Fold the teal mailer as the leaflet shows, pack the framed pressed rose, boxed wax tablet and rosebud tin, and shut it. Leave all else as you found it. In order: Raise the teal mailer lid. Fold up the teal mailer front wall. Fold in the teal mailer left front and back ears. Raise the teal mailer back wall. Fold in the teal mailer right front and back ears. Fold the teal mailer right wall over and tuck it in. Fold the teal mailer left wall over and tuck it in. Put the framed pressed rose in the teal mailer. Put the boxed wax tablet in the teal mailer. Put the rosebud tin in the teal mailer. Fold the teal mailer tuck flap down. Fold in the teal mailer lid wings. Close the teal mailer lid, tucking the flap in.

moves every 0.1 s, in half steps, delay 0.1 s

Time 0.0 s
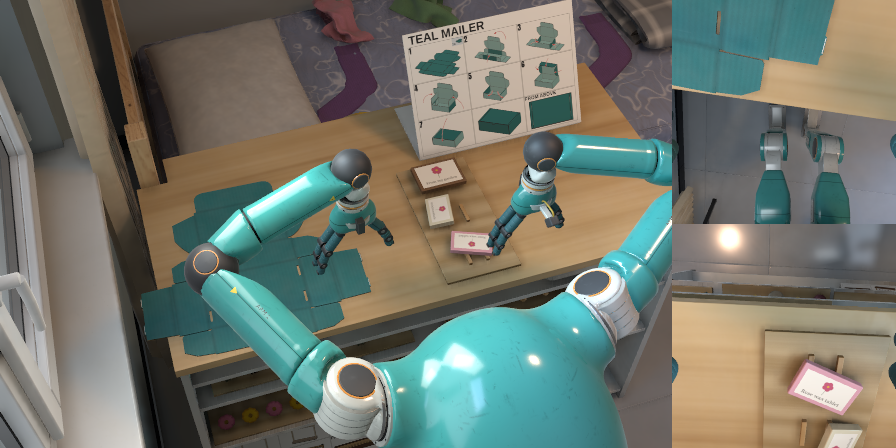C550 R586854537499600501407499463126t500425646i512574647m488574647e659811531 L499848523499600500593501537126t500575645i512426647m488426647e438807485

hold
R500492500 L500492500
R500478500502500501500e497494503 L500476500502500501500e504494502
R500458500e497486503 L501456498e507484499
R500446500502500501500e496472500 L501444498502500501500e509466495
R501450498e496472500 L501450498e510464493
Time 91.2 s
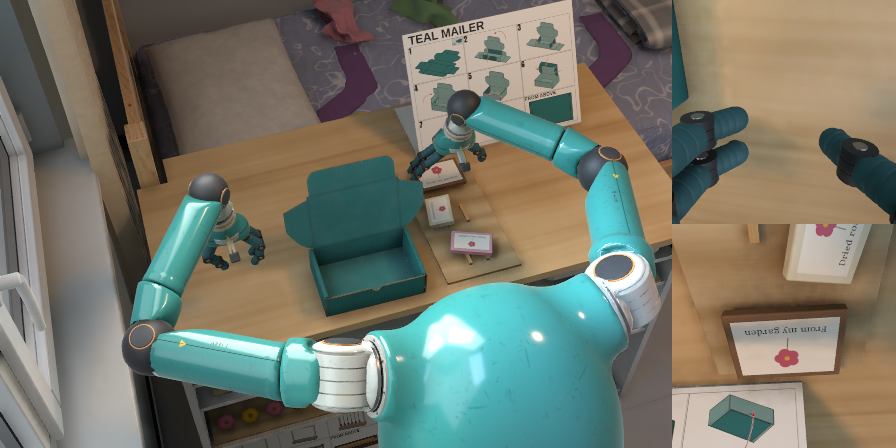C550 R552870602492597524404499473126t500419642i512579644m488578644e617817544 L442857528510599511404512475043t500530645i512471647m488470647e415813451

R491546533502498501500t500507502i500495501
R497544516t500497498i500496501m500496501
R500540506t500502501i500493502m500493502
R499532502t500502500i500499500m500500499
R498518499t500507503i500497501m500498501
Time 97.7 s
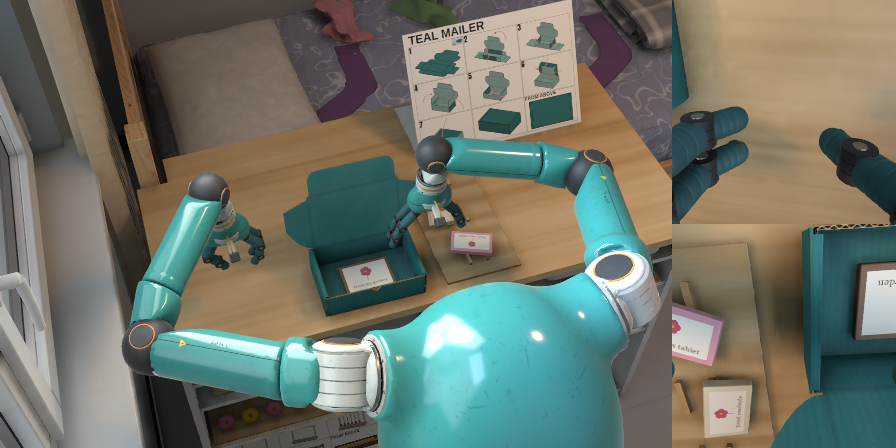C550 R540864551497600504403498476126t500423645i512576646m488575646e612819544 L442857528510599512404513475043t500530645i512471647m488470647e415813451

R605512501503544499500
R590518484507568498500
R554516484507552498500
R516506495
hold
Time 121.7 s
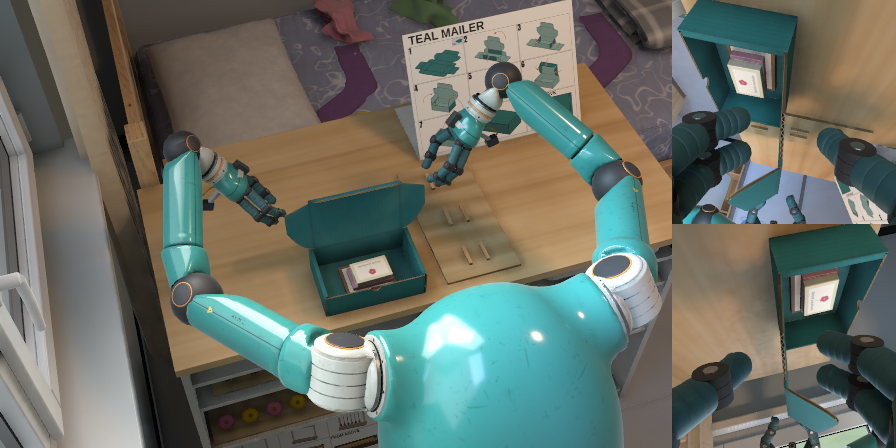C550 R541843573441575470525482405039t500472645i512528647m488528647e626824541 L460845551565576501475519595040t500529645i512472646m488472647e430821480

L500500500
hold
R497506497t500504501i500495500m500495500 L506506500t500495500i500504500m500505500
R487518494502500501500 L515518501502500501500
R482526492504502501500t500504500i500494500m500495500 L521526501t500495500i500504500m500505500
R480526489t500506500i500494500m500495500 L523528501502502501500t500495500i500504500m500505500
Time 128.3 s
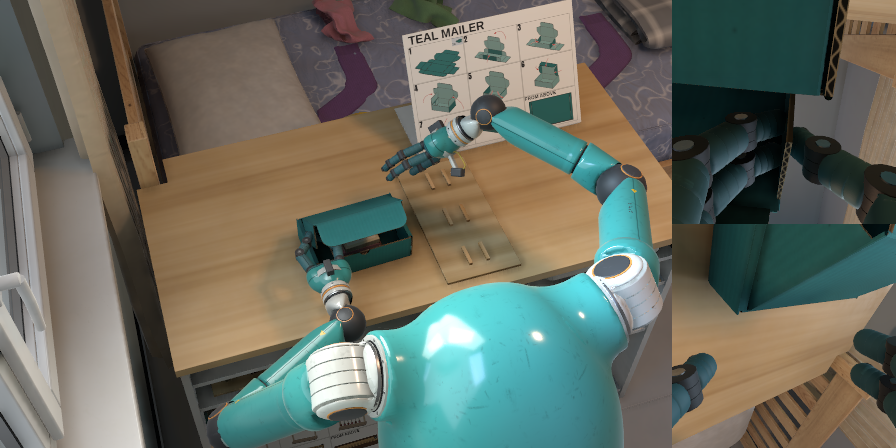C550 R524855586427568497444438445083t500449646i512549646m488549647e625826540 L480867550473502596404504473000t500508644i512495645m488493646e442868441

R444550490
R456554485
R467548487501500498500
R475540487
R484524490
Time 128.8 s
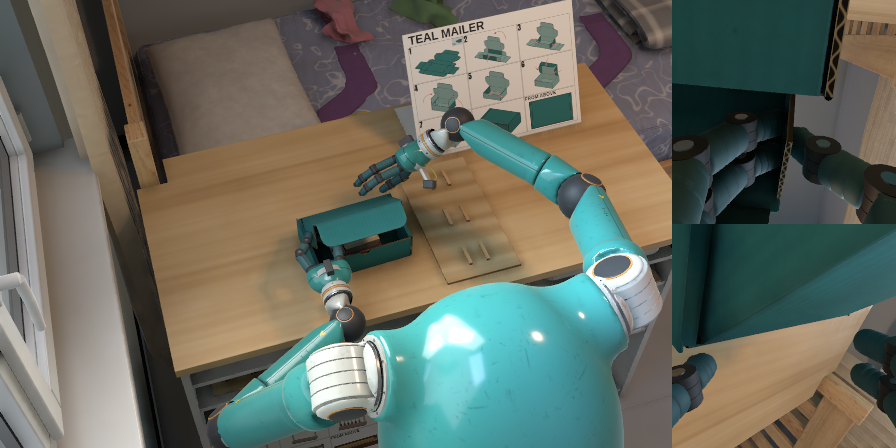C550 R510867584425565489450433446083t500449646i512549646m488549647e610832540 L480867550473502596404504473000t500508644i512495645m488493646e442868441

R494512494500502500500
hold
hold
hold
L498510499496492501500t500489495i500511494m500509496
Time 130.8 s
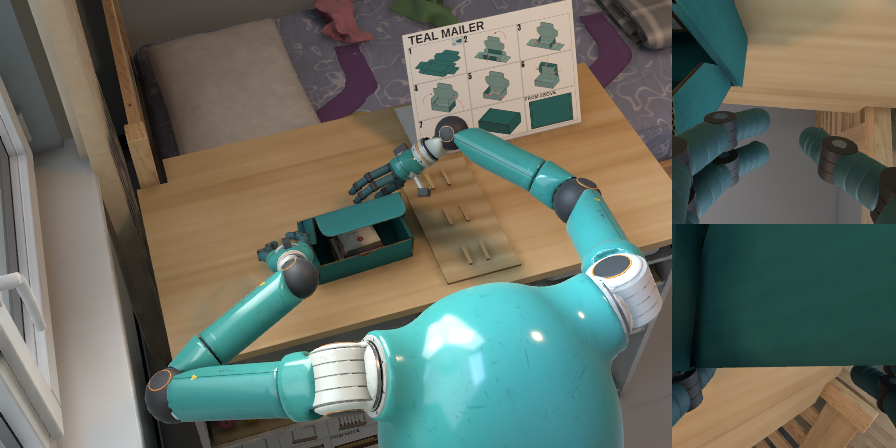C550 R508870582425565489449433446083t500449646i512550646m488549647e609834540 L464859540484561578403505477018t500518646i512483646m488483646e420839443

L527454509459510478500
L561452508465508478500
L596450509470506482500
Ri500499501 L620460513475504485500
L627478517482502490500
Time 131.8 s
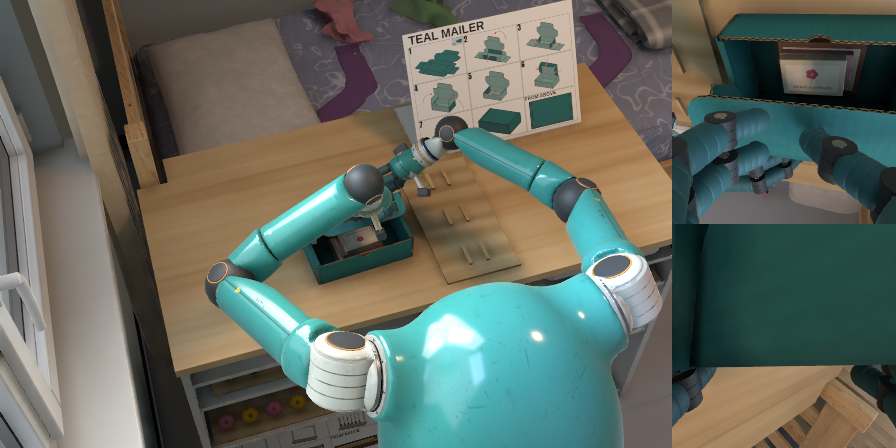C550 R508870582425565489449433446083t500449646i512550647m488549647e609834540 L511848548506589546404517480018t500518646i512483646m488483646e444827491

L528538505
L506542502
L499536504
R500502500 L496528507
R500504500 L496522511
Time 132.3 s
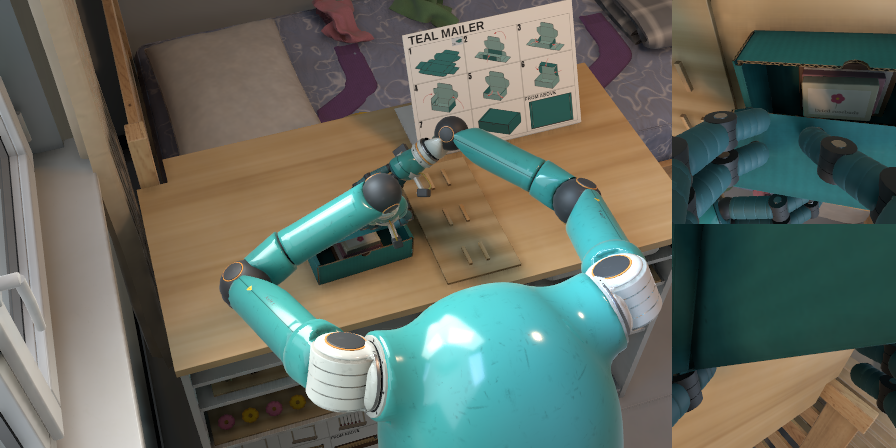C550 R508870582425565489449433446083t500449646i512549647m488549647e609834540 L517857549506589546404517480017t500518645i512483646m488483646e450831494

R500506500i500500499 L495520515498500499500
R500506500500498500500 L496516513
R500506500503498499500i500501500 L497518509t500502500
R501506498504496499500 L497520508
R501508498507494498500 L497524503m500499501
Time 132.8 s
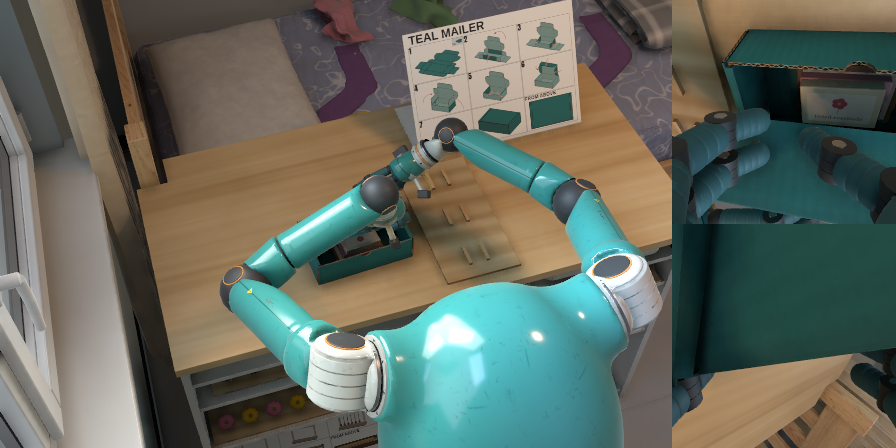C550 R508871582425566489450434445083t500449646i512550646m488549647e609835539 L516862552507589545404518480018t500518645i512483646m488484646e449833493

R501508496508494496500 L497524501t500500501
R499506496508494496500i500499500 L498520499t500499500
L497512501m500499501
Ri500498500
Ri500498500
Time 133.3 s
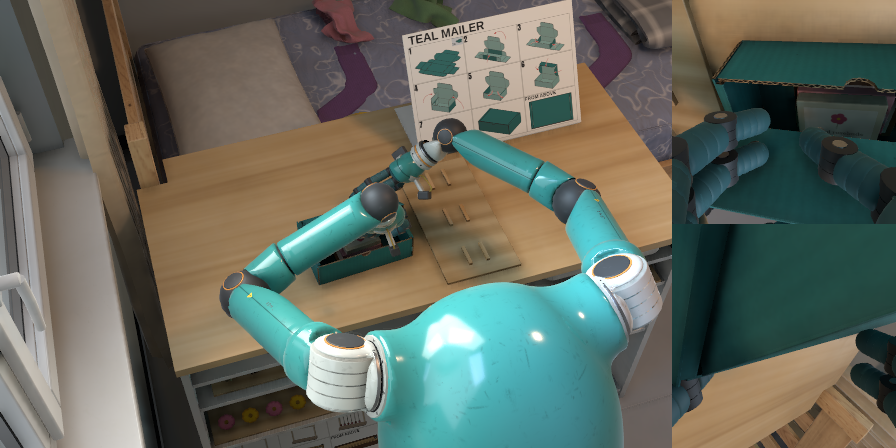C550 R508872582426567490451437440084t500449646i512551647m488549647e609835539 L516866551507589545404518480018t500518645i512483646m488483646e449836491

Lm500499501
R501506496503496499500i500497500 L500504500500498500500
R501506492505490497500 L506512496500494500500
R499508489508486494500 L509518492500492500500
R499508491511486493500 L505520491
R501510492511488491500i500497501 L503520492
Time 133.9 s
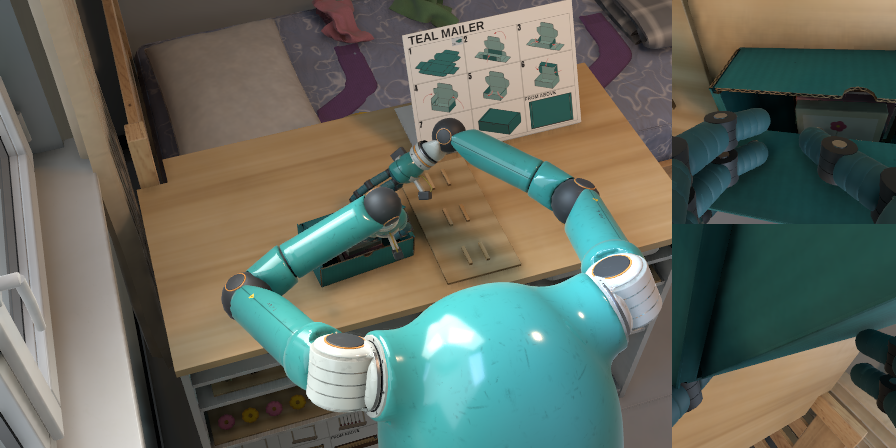C550 R508872581428568488453439436084t500449646i512551646m488549647e608834540 L517868550506589545404518477018t500518645i512483646m488483647e450838491

R501510492512490489500e498486506 L501516492
R501510492512490489500i500496501e498484506 L503510491
R500510494510490489500 L503508491
R501512492510490489500 L499500483
R500514494510492489500i500495501 L490480461m500501499
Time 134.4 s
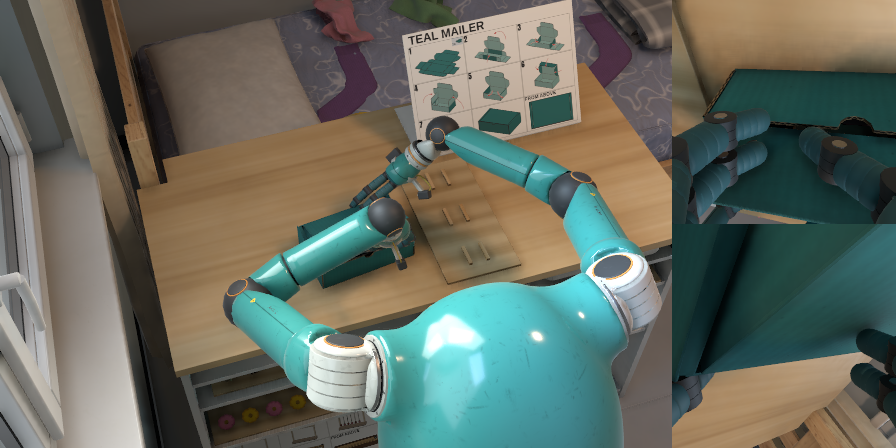C550 R508873580434574488455448427084t500449646i512551647m488549647e606831541 L518872547506589545404518477018t500518645i512483646m488482647e450840490

R502512494511492487500 L473466449
R499510496511494487500i500494501 L453470457498500499500
R499510496510494484500i500493500 L433476467495500496500
R497512495510494482500 L419478471491500495500
R497512497510494482500 L412480468491502495500
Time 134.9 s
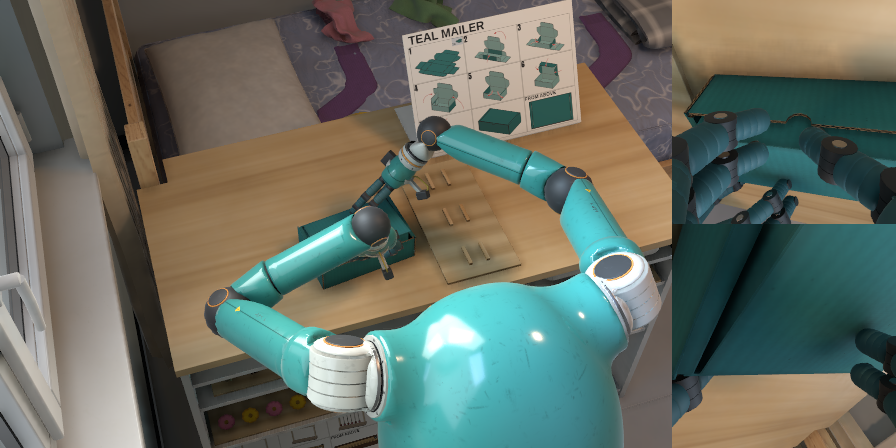C550 R508874578442581491455459421084t500449646i512551647m488549647e603828542 L509866537506589544405519476018t500518645i512483646m488483646e440838483

R499512497509494486500i500494500 L408482467489502494500
R501512498508496490500 L405484468489500494500
R503514499504498493500 L409484469489500494500
R503516499 L418488473489502494500
L430488476491500495500
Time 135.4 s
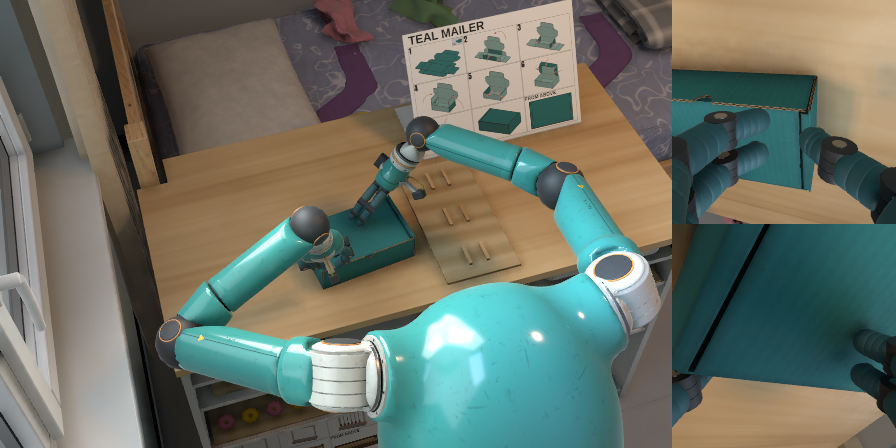C550 R507876578450587493454467417083t500449646i512549646m488549647e600825542 L485861528511593536406521475018t500518645i512483646m488483646e423830462

L447492482492500497500
L471496492
L492498499
Ri500495501
hold
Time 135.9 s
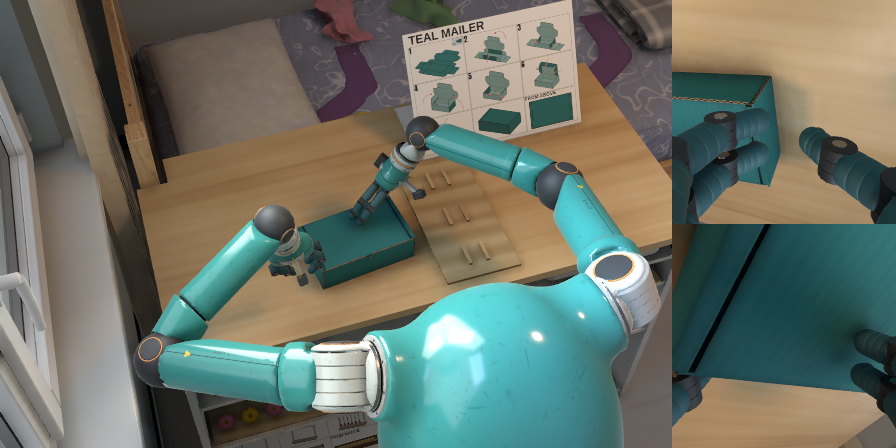C550 R507876578450587493454467418083t500449646i512550646m488549647e600825542 L473860524514594531406522474018t500518645i512483646m488483646e418825452

R503514499i500494502
R503516499
R503518499
hold
hold
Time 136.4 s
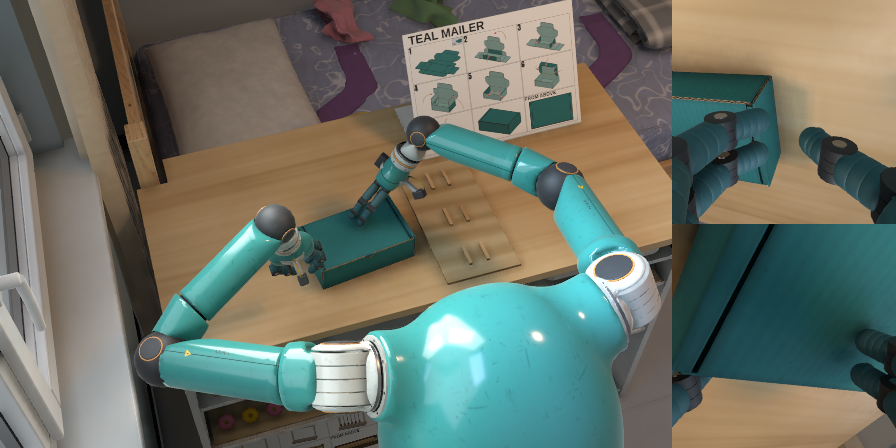C550 R507876578450586493454466418084t500449646i512551647m488549647e600825542 L474859524514594531406522474018t500518645i512483646m488483646e418825452

R512472502t500493500i500501502m500507500 L491498495498500499500t500507500i500492500m500493500
R525428508504500495500t500484500i500510502m500516500 L484496490496500501500t500516500i500484500m500484500
R535404514504508495500t500480501i500519501m500522500 L479492487496500501500t500523500i500477500m500477500
R549422506498520493500t500487500i500516499 L478492484496498501500t500526500i500474500m500474500
R568442493489548484500t500494500i500513498e561454508 L474494483494498500500t500527500i500473500m500473500
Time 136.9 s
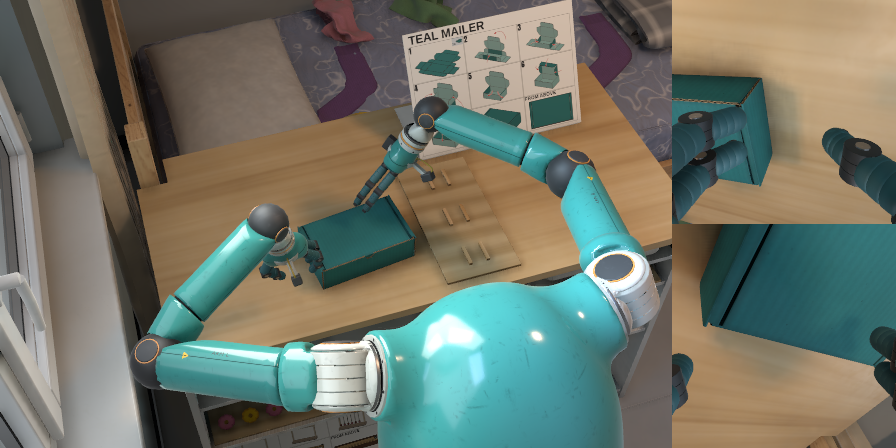C550 R514862580453588495450469420118t500431647i512564649m488568647e604820544 L470858521513595528406521474054t500536646i512466646m488466647e417823450

R583454479482570477500t500494499e568450504 L473492485493500502500t500526500i500476500m500472500
R594466466484572473500t500496499 L472494482493500502500t500523500i500478500m500474499
R594476458487560477500 L472492482493500502500t500517499m500483499
R595490450493536483500 L474494483493500502500t500508500i500489500
R598498442499514489500 L475492485494500500500t500504500i500494500
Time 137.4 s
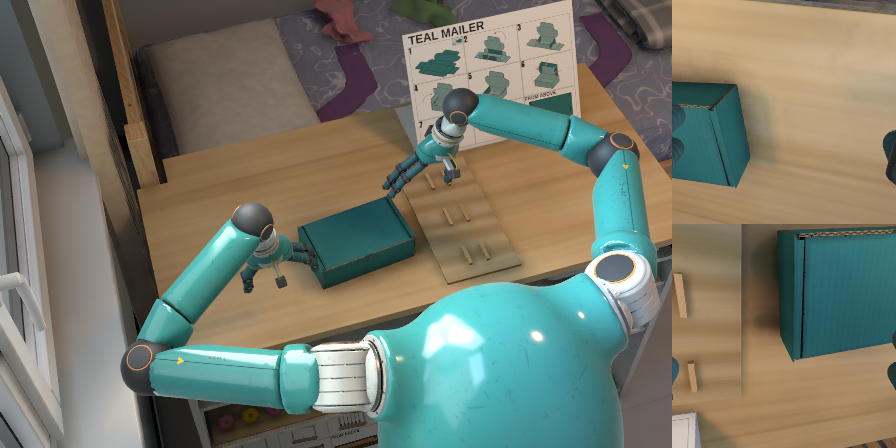C550 R537852572471595506411475462126t500426646i512573647m488573647e622808544 L463856517512597523406518472125t500572646i512432647m488428646e414818445

R599504432501502492500 L477494486494498500500
R596502427500500494500 L479494487
R584502431498500493500 L481494487495500503500
R568502443 L484496490
R541502467499498497500 L491500495497500501500
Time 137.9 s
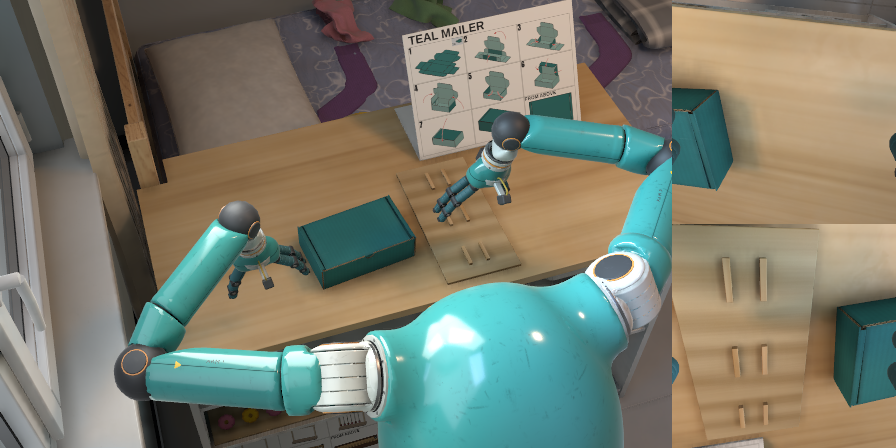C550 R562852554477597508408481465126t500426645i512573647m488573647e646805536 L457854513511598518406516471126t500575646i512427647m488427646e413814440

hold
L500500500
hold
hold
hold
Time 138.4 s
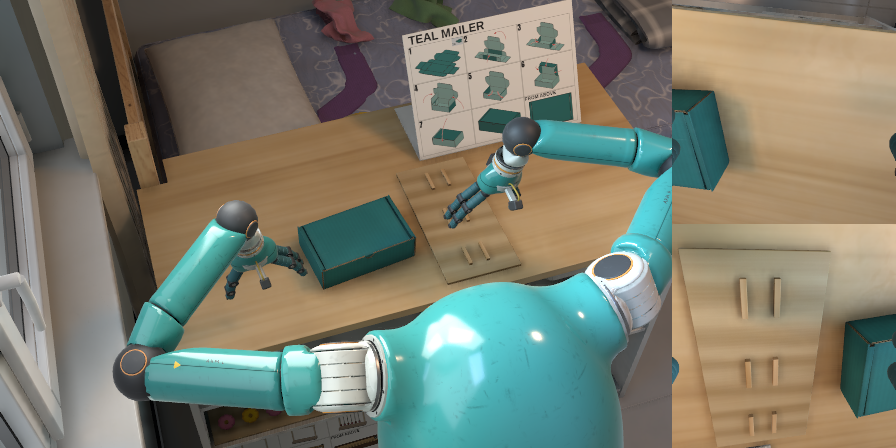C550 R565852552478597508408482465126t500426645i512573647m488573647e651804533 L456854513511598518406516470126t500575646i512427647m488427646e413813440

hold
hold
hold
hold
hold
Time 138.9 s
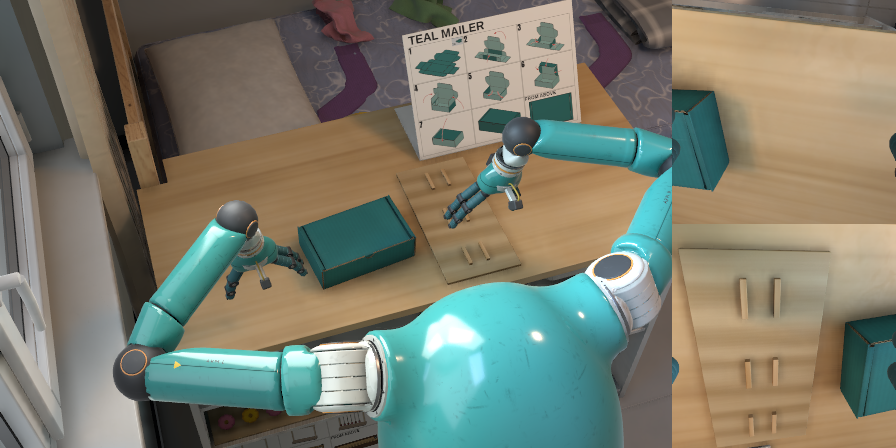C550 R565852552478597508408482465126t500426645i512573647m488573647e651804533 L456854513511598518406516470126t500575646i512427647m488427646e413813440

hold
hold
hold
hold
hold
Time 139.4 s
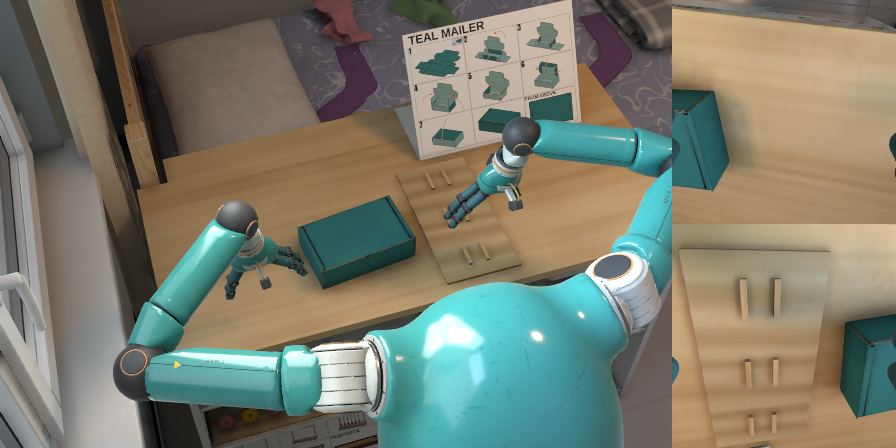C550 R565852552478597508408482465126t500426645i512573647m488573647e651804533 L456854513511598518406516470126t500575646i512427647m488427646e413813440

done
